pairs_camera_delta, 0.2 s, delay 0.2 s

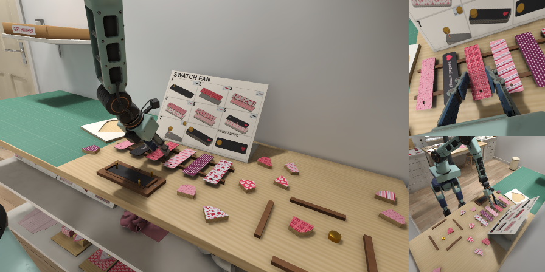R -160 44 809, 23 49 84, 89 24 -39, 44. Camera 413, 7 -91 -40

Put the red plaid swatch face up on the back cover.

position x=-14 y=-30 z=-40 rotation rx=-0.7 ry=+10.6 rz=+4.9 grip=-8
